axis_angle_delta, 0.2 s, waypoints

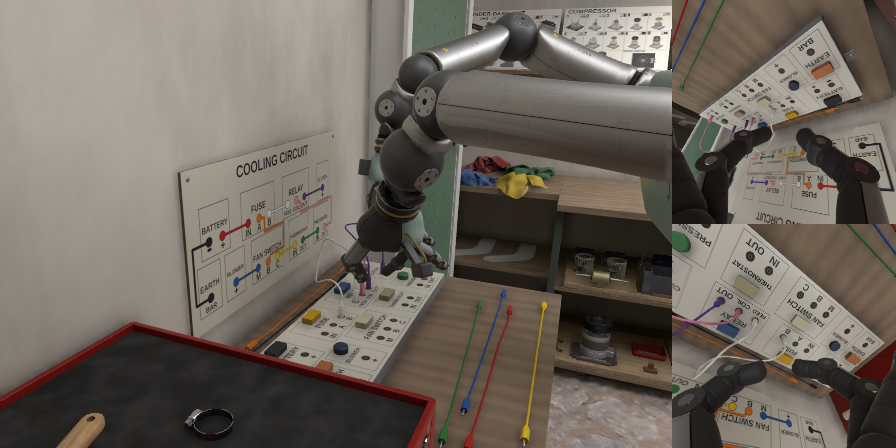R 611 0 220, 6 14 -99, -56 82 8, 22, tips 0 -25 129, 23 102 129, 0 15 131, -23 103 129. L 552 282 236, 28 -48 -83, 78 62 -9, 24, tips 0 22 145, 23 -102 129, 0 -20 146, -23 -102 129. Base. Camera 381 1023 544, 29 -91 -29, -95 -30 1

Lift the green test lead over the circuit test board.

right position: -3.3 0.4 -0.5; rotation: -0.15 0.09 0.98 9.1; gripper: 1.0; thumb: 0.0 1.1 0.0; index: 0.0 0.0 0.0; middle: 0.0 -0.2 0.0; ring: 0.0 0.0 0.0
left position: 0.0 0.0 0.0; thumb: 0.0 0.0 0.0; index: 0.0 0.0 0.0; middle: 0.0 0.0 0.0; ring: 0.0 -0.1 0.0
